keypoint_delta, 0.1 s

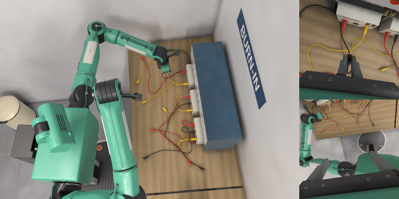R -195 961 403, -2 97 26, 6 26 -96, 110. L 9 1470 806, 23 97 1, 14 -2 -99, 11. Base. Camera 1611, -7 92 39, 100 8 0

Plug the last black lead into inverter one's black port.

R500500500 L517532498501499510506498489
